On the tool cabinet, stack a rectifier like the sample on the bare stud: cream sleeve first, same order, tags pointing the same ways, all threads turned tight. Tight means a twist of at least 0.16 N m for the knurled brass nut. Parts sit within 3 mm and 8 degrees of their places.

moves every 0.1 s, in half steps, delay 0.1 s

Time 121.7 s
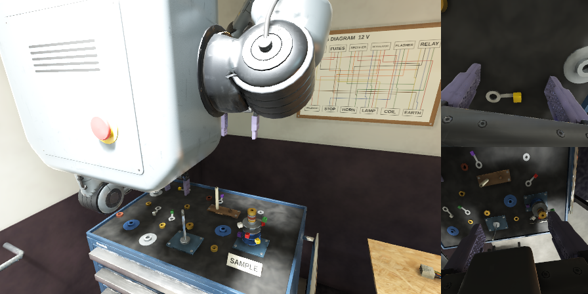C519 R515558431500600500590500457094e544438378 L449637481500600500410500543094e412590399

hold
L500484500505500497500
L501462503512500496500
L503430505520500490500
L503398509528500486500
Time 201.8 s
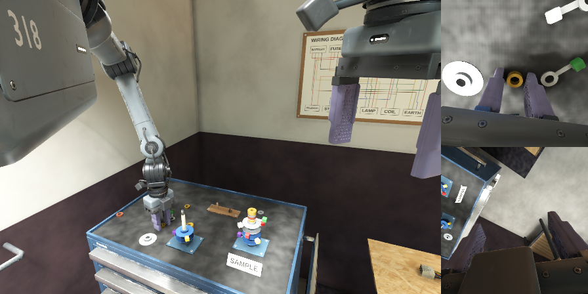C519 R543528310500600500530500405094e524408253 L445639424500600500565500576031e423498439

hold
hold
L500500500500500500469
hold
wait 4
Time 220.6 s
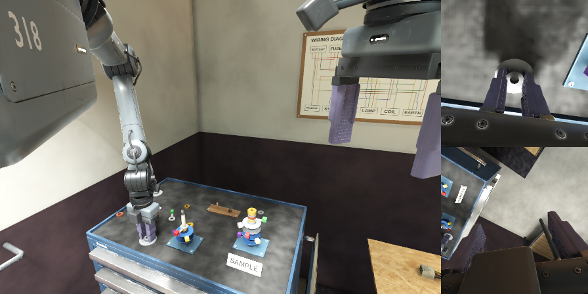C519 R543528310500600500530500405094e524409253 L437638408500600500590500457024e424499439

L506468500
L522442497
L544422494500498500500
L562408491
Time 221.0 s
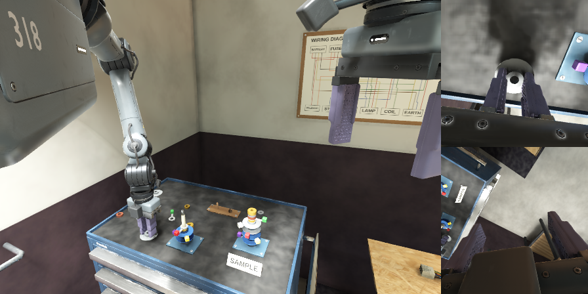C519 R543529310500600500530500405094e524409253 L439631408500600500590500457024e421493439

L568404491499498502500
L566412490499498502500
L567428489500498500500
L565452490500498500500
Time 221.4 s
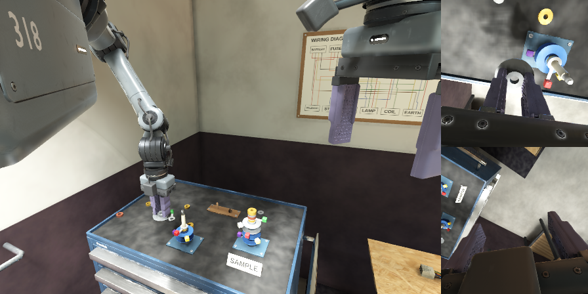C519 R543529310500600500530500405094e524409253 L454611406500600500591500459024e416484440

L565476490
L553496492500498500500
L534510494
L516512497
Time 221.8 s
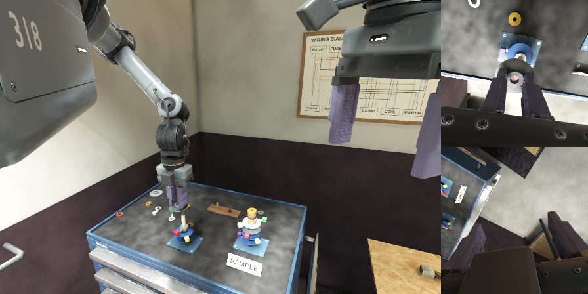C519 R543528310500600500530500405094e524409253 L467604404500600500592500460024e422486441

hold
hold
L500500500
hold
L500504500494500504500
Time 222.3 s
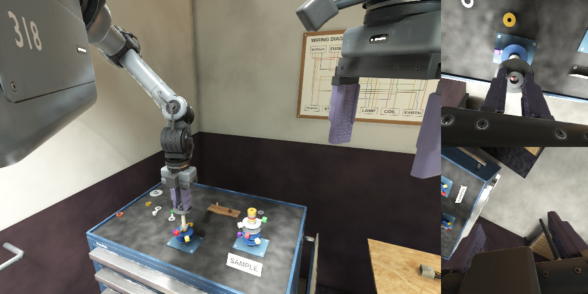C519 R543528310500600500530500405094e524408253 L469606403500600500592500460024e424488441

L501512503485500508500
L503516503478500510500e514500503
L503518503476502509500e518502502
L503516503483508507500
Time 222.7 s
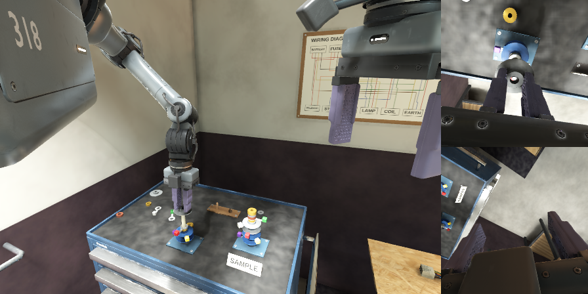C519 R543528310500600500530500405094e524408253 L469608404495599490592500460024e426489441

L501514503492516504500
L500510500500524500500
L497504497503532499500
L496500494502536501500
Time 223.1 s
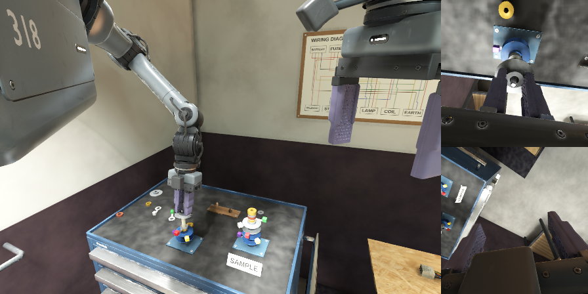C519 R543529310500600500530500405094e524408253 L469611404490598483587500450024e430490441

L494500492500536500500
L496502494501536496500
L496504494507534492500
L497506495511528487500
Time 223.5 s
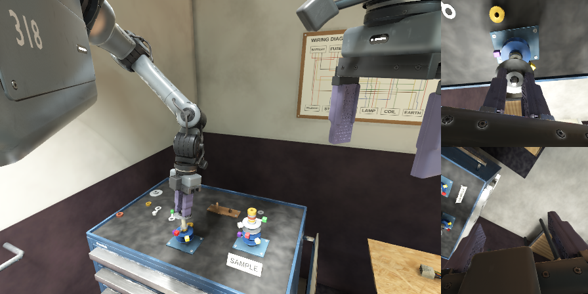C519 R543528310500600500530500405094e524408253 L469611403488599488570500428024e432492441

L498506499515520480500
L500504500513512481500
hold
hold
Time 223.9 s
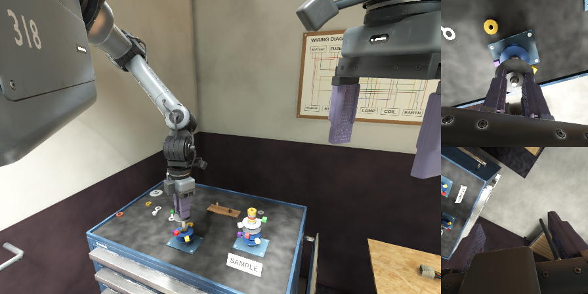C519 R543529310500600500530500405094e524408253 L469612403499600499557500418024e428491441

hold
hold
L499516502
L501532503
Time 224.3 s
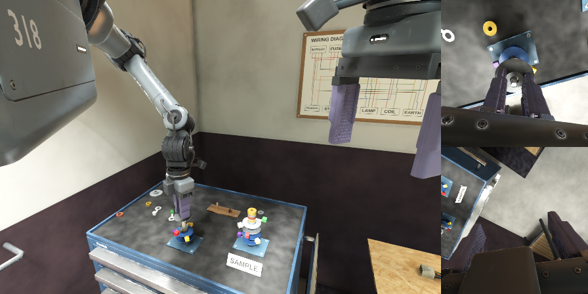C519 R543528310500600500530500405094e524408253 L469612403500600500557500418024e428491441

L500538500
L500534500
L500526500
L502516501
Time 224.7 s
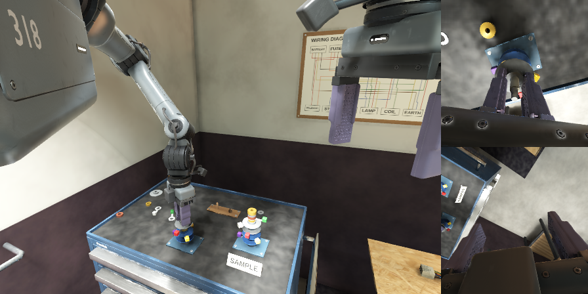C519 R543528310500600500530500405094e524408253 L469620403500600500557500418024e432495440

L500506500
hold
hold
hold
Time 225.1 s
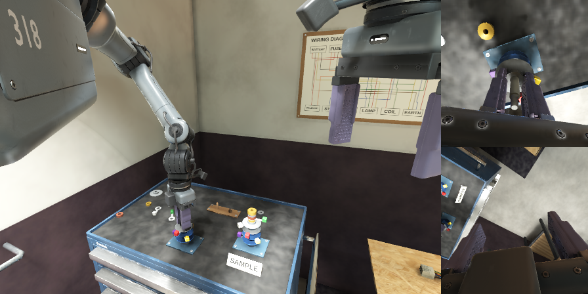C519 R543528310500600500530500405094e524408253 L469622403500600500557500418024e432496440

L500500500500500500511
hold
hold
hold
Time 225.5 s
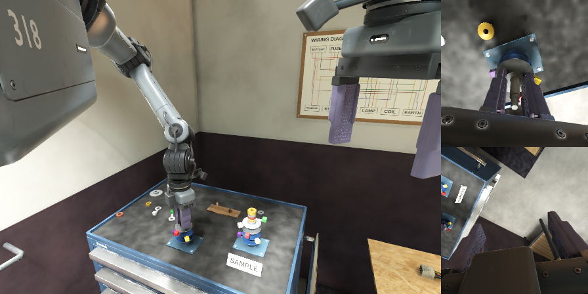C519 R543528310500600500530500405094e524408253 L469622403500600500557500418024e432496440

hold
hold
hold
hold
L500488500
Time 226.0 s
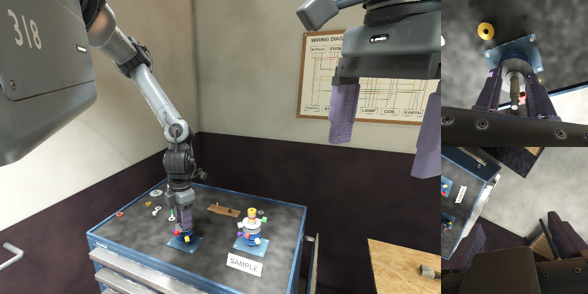C519 R543528310500600500530500405094e524408253 L469622403500600500557500418035e432496440

L500466500
L501444503
L501430504
L497438516
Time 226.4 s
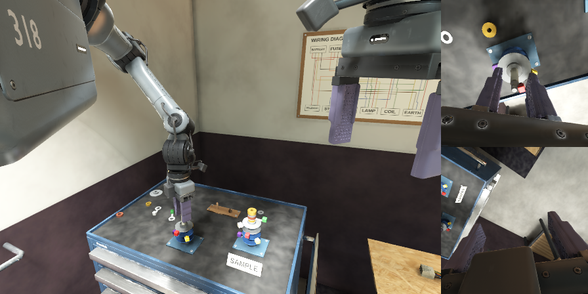C519 R543528310500600500530500405094e524408253 L469613403500600500557500418035e429492441

L497460535
L495490559
L492520586
L490544600
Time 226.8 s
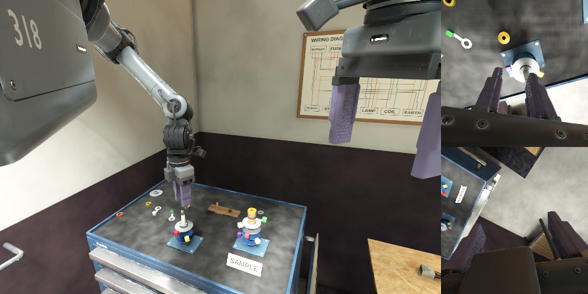C519 R543529310500600500530500405094e524408253 L468607413500600500557500418035e421485441

L491562602
L489570602
L489572602e533526502
L490566594e542530501
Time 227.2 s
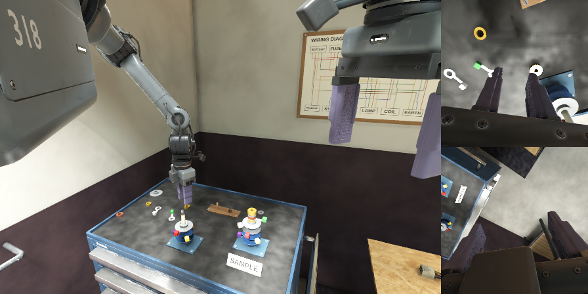C519 R543528310500600500530500405094e524408253 L466620436500600499557500418035e423488441

L497554579503500499500
L494540557
L496526537
L497514520
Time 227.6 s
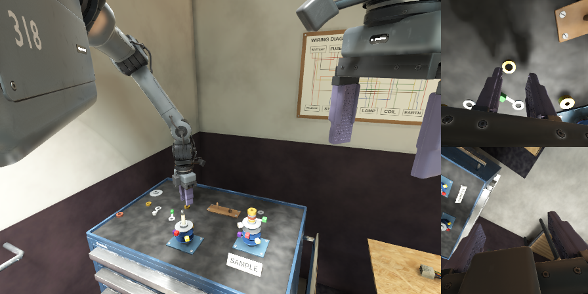C519 R543528310500600500530500405094e524408253 L464631452500600500557500418035e431494441

L499504508
hold
hold
L498516499500500500496
L498532499
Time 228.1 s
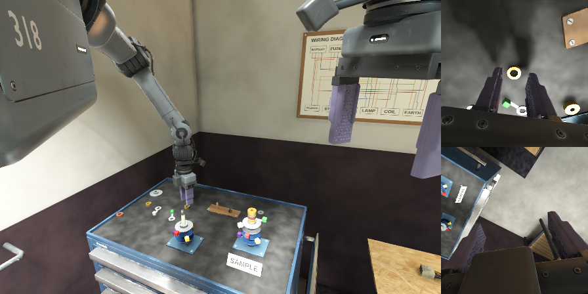C519 R543528310500600500530500405094e524408253 L464632453500600500557500418035e432496440

L499532497
L500522500
hold
L500502500
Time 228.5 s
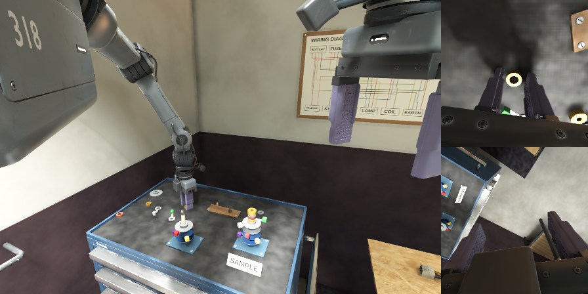C519 R543528310500600500530500405094e524408253 L464639453500600500557500418031e436500439

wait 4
L500500500500500500469
hold
hold
hold
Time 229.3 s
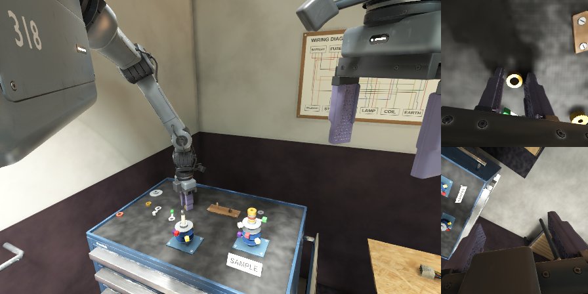C519 R543528310500600500530500405094e524408253 L464639453500600500557500418030e436500439

hold
hold
L499490496
L501472490
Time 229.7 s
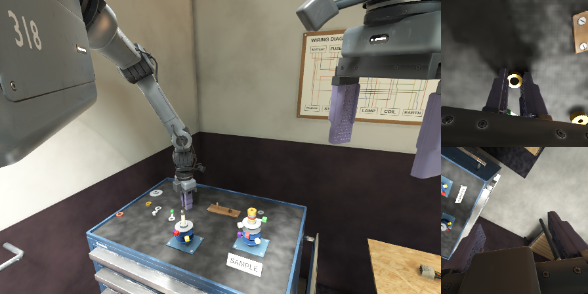C519 R543528310500600500530500405094e524408253 L464639453500600500557500418020e436500439

L503454473500496500500
L505442447500492500500
L506436424500490500500
L510432413500490500500
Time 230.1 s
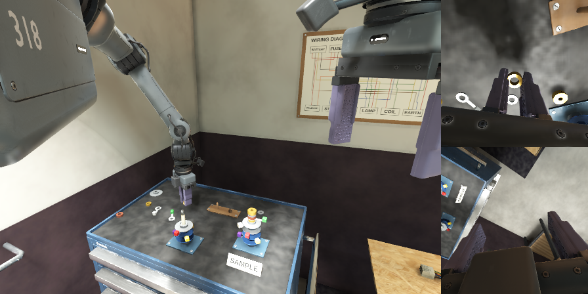C519 R543529310500600500530500405094e524408253 L465628444500600500560500420020e429494441

L509432408497488501500
L510434406497488501500
L509438408500488500500
L509442408500488500500
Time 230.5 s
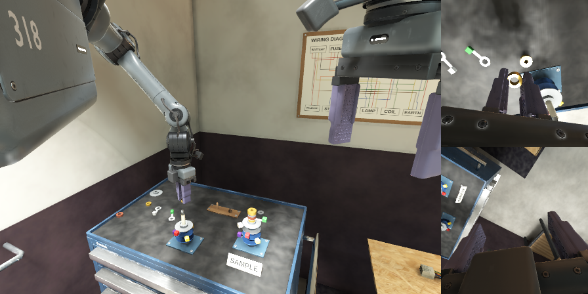C519 R543529310500600500530500405094e524408253 L467613424500600500567500426020e422486441

L508458412500488500500
L509478423500490500500
L506498443497492501500
L504508468
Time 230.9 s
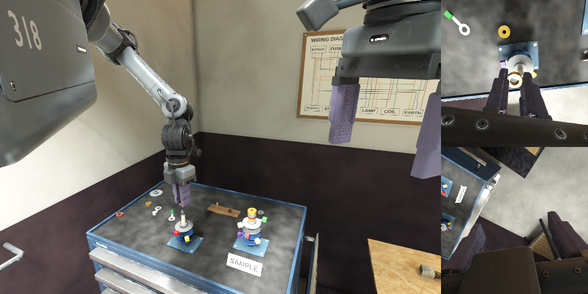C519 R543529310500600500530500405094e524408253 L469605406500600500573500432020e422486441

L501510484
hold
hold
hold
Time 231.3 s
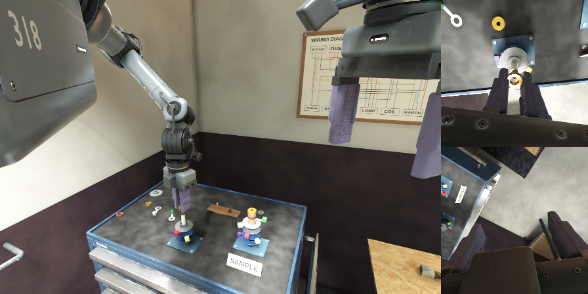C519 R543528310500600500530500405094e524408253 L469607403500600500574500432020e425488441

L501508503491500508500
L501516503484500516500e530508504
L503518503482498517500
L501518503484494516500
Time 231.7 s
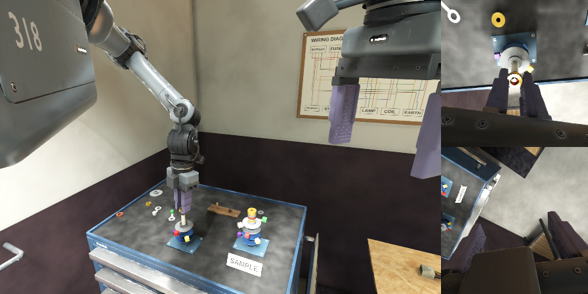C519 R543529310500600500530500405094e524409253 L469609404493599492574500432020e428489441

L499516502491486509500
L502512501497480501500
L498506499501472498500
L497502497500466500500
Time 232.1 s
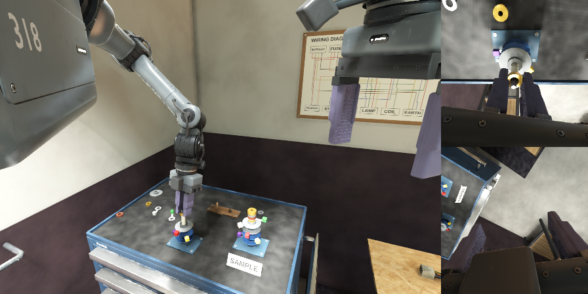C519 R543528310500600500530500405094e524409253 L469612404489598484581500442020e432491441

L496502492500464500500
L496500492503464499500
L496502494507466498500
L497504495512470496500
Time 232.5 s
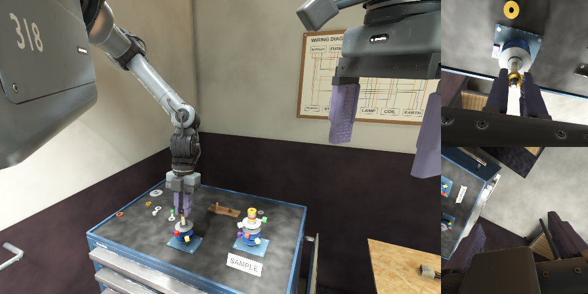C519 R543528310500600500530500405094e524409253 L469612403494599484594500466020e428490441

L499506497521476494500
L500506500525484496500
L502502501516492497500
hold
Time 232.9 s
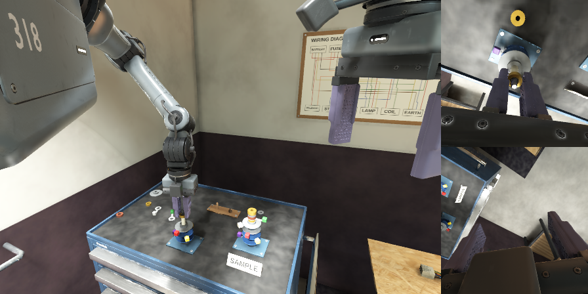C519 R543528310500600500530500405094e524409253 L469613403500600499598500482020e428491441

hold
hold
L500520500
L499538502
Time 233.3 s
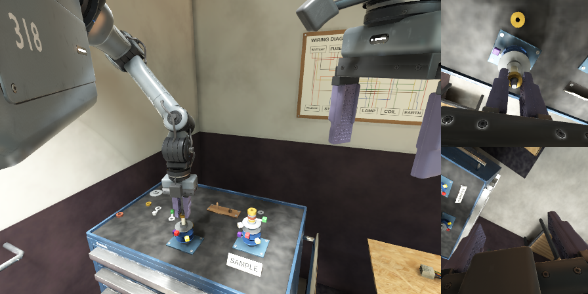C519 R543528310500600500530500405094e524409253 L469613403500600500598500482020e428491441

L502536501
L500524500
L500512500
hold
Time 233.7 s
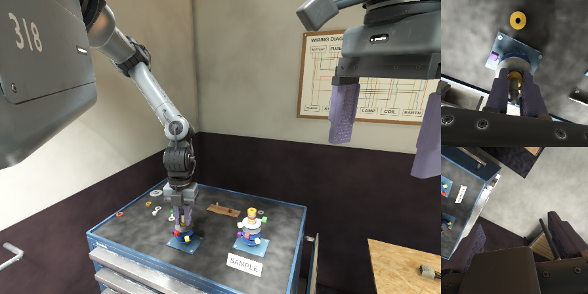C519 R543528310500600500530500405094e524409253 L469620403500600500598500482020e431495440

hold
L500500500500500500510
hold
hold
hold
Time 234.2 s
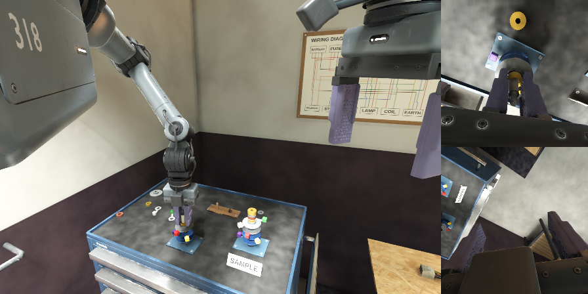C519 R543529310500600500530500405094e524409253 L469620403500600500598500482021e431496440

hold
hold
L500488500
L500466500
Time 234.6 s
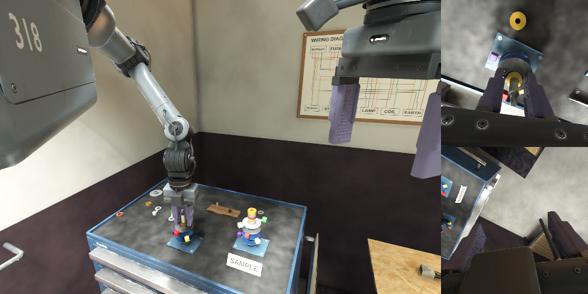C519 R543528310500600500530500405094e524409253 L469620403500600500598500482030e431496440

L497444503
L493428508
L480438521
L467462535500498500500
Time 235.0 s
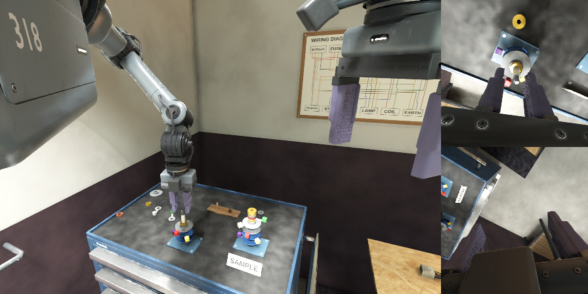C519 R543528310500600500530500405094e524409253 L468607405500600500598500482030e425489441

L451498551500496500500
L438532566500494500500
L431554574
L431564576500496500500
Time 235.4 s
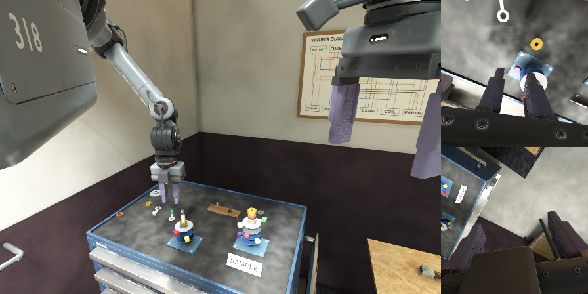C519 R543529310500600500530500405094e524409253 L456609417500600500599500485030e414481439

L431568574500494500500
L432570572500494500500
L440564566
L450552555500496500500
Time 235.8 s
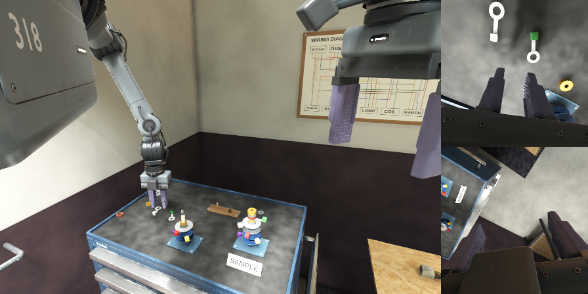C519 R543528310500600500530500405094e524409253 L441625434500600500599500489030e414483439

L461538540
L475524525
L487512515
L496506505
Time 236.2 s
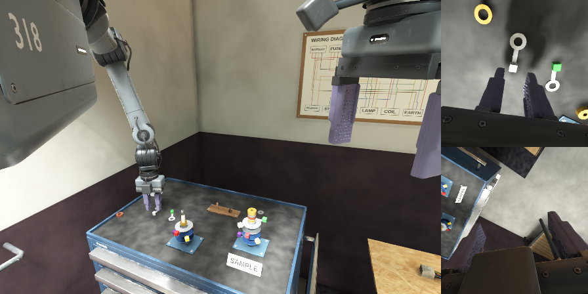C519 R543528310500600500530500405094e524409253 L434632441500600499600500490030e417488439

hold
hold
hold
L499514504502500501491
L498528506e525522502
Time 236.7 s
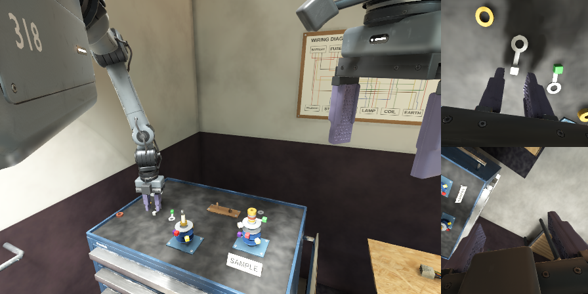C519 R543529310500600500530500405094e524409253 L434632442500600499600500490030e417489439

L499530502
L503522503501500498500
hold
hold
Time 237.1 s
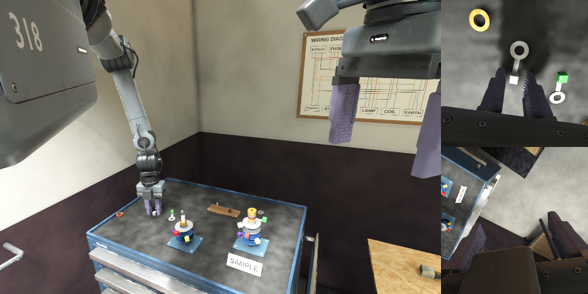C519 R543528310500600500530500405094e524409253 L434638443500600500600500490021e422494440

L502500501
hold
hold
hold
L500500500500502500479
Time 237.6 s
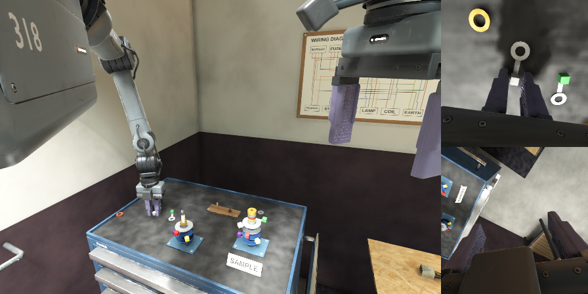C519 R543529310500600500530500405094e524409253 L433639443500600500600500490021e422494440

hold
hold
hold
hold
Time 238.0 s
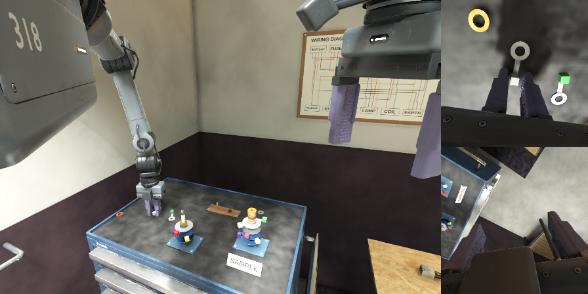C519 R543528310500600500530500405094e524409253 L433639443500600500599500489019e422494440

hold
hold
hold
L501490496
L506472489500502500500
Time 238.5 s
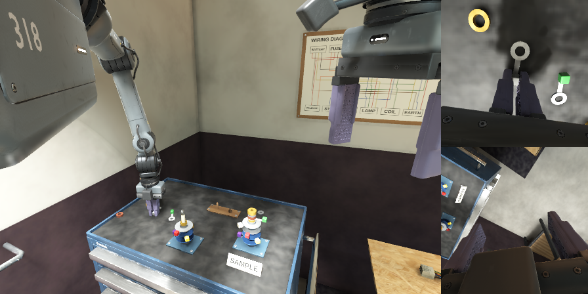C519 R543528310500600500530500405094e524409253 L433638442500600500599500489011e422494440

L518454472500510500500
L535442446500520500500
L548438425500526500500
L551440416499528502500
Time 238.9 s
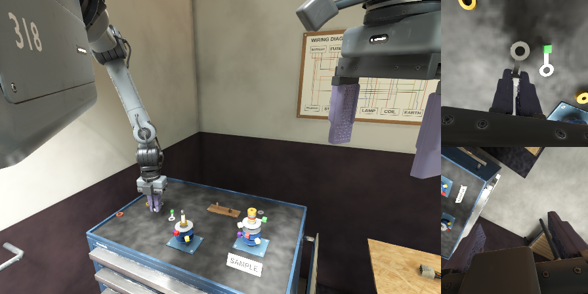C519 R543529310500600500530500405094e524409253 L439627434500600501598500479011e417487440

L554440413497530501500
L557440411498532499500
L554440413500530500500
L552442412500530500500
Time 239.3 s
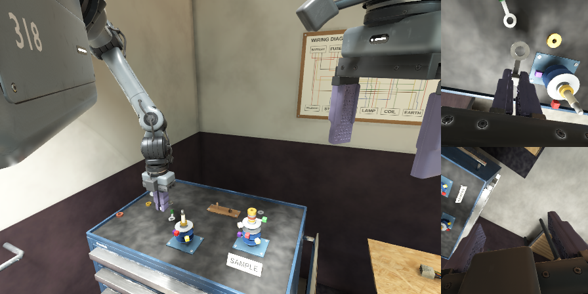C519 R543529310500600500530500405094e524409253 L451614414500600500590500457011e414482439

L550452420500528500500
L542468432500524500500
L531488451500516500500
L518506472499510502500
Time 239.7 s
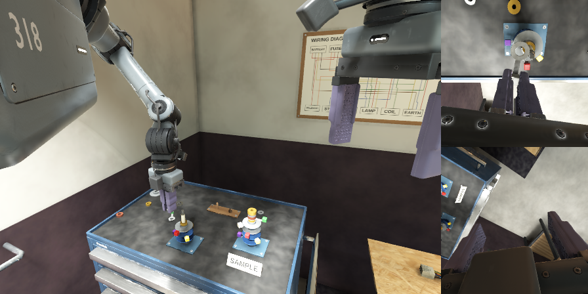C519 R543528310500600500530500405094e524409253 L461605398501600501580500440011e419486440

L509512486
hold
hold
hold
hold
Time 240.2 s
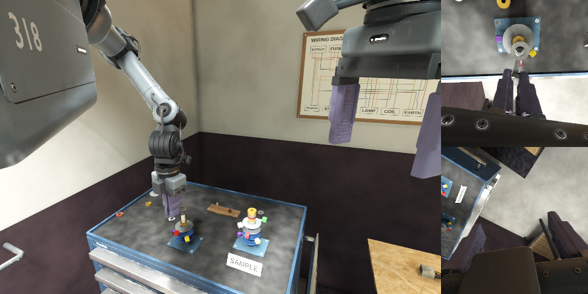C519 R543528310500600500530500405094e524409253 L463606395500600500578501438011e424489441

L500504500490500505500
L501508503481500513500
L503510503480502516500e527504503
L503510503482504515500
